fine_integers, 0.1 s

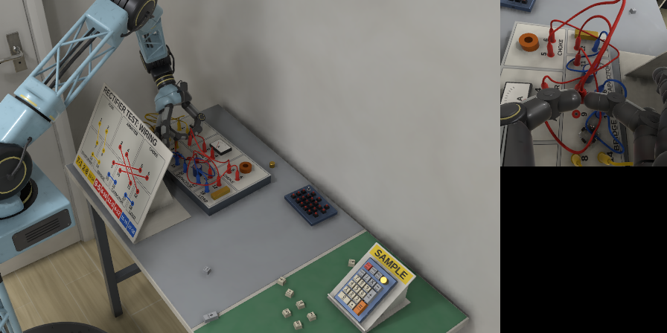R 664 107 122, -13 -77 -62, -99 7 13, 3, tips 0 -16 160, 30 95 176, 0 10 160, -30 95 176. Base. Camera -204 -1207 1358, 49 58 -65, 76 -64 1
66425,10742,12221,16376,-16562,6506,273,0,-1554,15984,3034,9474,17642,0,1049,16003,-3035,9489,17623,0,0,0

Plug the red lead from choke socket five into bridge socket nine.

66633,10805,10702,16377,-16560,6509,0,0,504,14414,3034,9527,17567,0,-1777,13863,-3034,9479,17631,2,-3,1
